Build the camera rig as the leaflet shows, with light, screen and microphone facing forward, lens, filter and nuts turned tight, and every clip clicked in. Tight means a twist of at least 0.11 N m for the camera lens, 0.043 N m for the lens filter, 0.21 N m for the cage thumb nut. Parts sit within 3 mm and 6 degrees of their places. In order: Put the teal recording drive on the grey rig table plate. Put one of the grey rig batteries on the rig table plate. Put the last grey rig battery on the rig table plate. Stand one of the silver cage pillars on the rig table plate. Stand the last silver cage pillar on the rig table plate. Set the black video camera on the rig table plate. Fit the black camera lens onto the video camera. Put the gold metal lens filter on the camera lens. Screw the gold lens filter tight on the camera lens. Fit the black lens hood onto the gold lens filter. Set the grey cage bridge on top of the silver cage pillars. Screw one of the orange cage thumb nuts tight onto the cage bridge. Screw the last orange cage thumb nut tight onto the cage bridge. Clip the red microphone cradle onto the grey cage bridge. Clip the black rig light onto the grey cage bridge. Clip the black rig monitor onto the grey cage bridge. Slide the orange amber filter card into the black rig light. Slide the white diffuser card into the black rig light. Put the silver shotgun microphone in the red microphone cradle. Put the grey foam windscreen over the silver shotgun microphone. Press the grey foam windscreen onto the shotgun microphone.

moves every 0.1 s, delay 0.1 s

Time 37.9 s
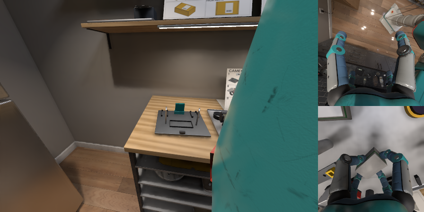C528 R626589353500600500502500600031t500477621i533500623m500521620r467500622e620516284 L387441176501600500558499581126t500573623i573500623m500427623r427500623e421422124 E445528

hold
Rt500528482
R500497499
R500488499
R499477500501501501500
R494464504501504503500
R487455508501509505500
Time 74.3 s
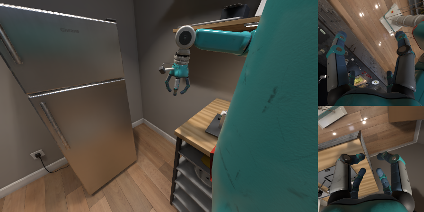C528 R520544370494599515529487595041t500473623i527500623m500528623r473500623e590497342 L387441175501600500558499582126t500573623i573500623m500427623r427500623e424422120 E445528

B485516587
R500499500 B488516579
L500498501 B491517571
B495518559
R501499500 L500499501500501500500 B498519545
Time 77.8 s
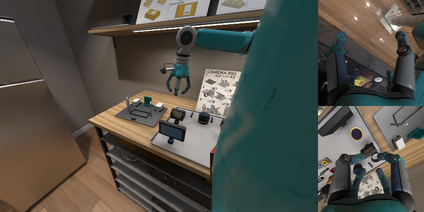C528 R521544370494599515529487595041t500473623i528500623m500528623r473500623e593497340 L387441176501600500558499581126t500573623i573500623m500427623r427500623e421422123 E445528

R523499497500506499500
R537499497500515498500
R549498498500523498500
R557498498501529498500
R561499498501531498500
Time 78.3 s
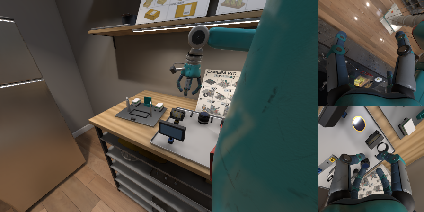C528 R539543369500599516553487584041t500473623i528500623m500528623r473500623e607496329 L387441176501600500558499581126t500573623i573500623m500427623r427500623e421422123 E445528

R563500497501532499500
R562501496502532500500
R562502495502532500500
R562503494501532501500
R563505493501532502500
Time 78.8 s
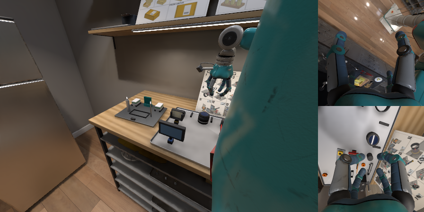C528 R574544367509598515591486538041t500473623i528500623m500528623r473500623e621501306 L387441176501600500558499581126t500573623i573500623m500427623r427500623e421422124 E445528

R562506492501531502500
R562507490501530502500
R562508489501531502500
R562509488501531503500e505503470
R561509487501530504500
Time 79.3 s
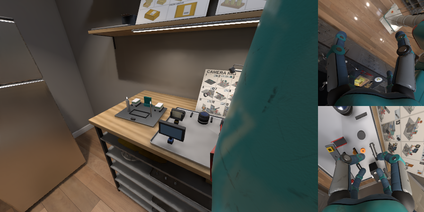C528 R608549361511599510598491481041t500473623i528500623m500528623r473500623e625504287 L387441176501600500558499581126t500573623i573500623m500427623r427500623e421422123 E445528

R561510486500530504500
R560511485499531504500
R558513485499531504500
R557514484499531505500
R553515484499530505500
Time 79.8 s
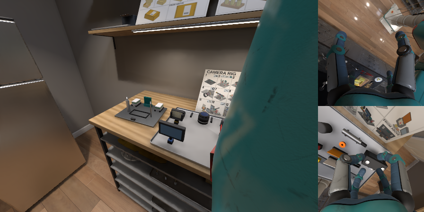C528 R640556353506600504571498430041t500473623i528500623m500528623r473500623e625507280 L387441176501600500558499581126t500573623i573500623m500427623r427500623e421422123 E445528

R548517485499528504500
R536518489499521503500
R523517493499512501500
R511510497499505500500
hold
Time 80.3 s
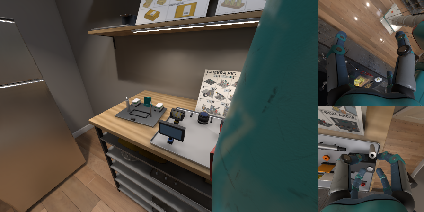C528 R660565346500600500540500408041t500473623i528500623m500528623r473500623e624508284 L387441176501600500558499581126t500573623i573500623m500427623r427500623e421422123 E445528

R500499500
hold
hold
hold
R499499500
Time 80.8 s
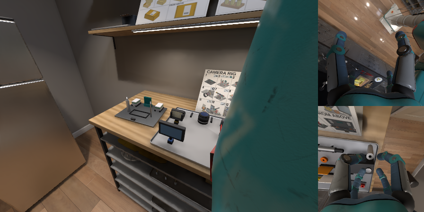C528 R660566346500600500540500408041t500473623i528500623m500528623r473500623e624508284 L387441176501600500558499581126t500573623i573500623m500427623r427500623e421422123 E445528

R499499501
hold
hold
hold
R499511501501501500500t500503499i496500499m500496499r504500499
